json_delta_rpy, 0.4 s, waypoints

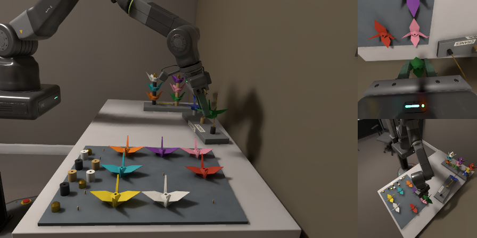R 751 -262 170, 39 3 -92, -8 100 0, 35. Base. Camera 598 -1026 381, 9 95 -31, 99 -7 7

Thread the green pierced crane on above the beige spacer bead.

{"arm": {"position": {"x": 16.9, "y": 141.6, "z": 45.8}, "rotation": {"roll": -0.3, "pitch": -0.1, "yaw": 2.3}}, "base": {"forward": -0.1, "left": -0.1, "turn_left": 0.0}}
